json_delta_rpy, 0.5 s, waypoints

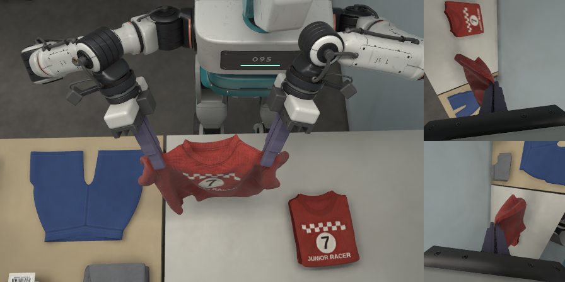R 429 -232 480, 56 30 -77, -82 7 -56, 3. L 423 -9 479, 57 -27 -77, 82 11 56, 3. Base. Camera 621 -116 1246, -29 -1 -96, 0 100 -1

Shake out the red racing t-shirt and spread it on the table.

{"right": {"position": {"x": 5.7, "y": -4.8, "z": 27.2}, "grip": 0.01}, "left": {"position": {"x": 5.5, "y": 4.6, "z": 27.4}, "rotation": {"roll": 0.0, "pitch": -0.1, "yaw": 0.0}, "grip": 0.00}, "base": {"forward": 0.0, "left": -0.1, "turn_left": 0.0}}
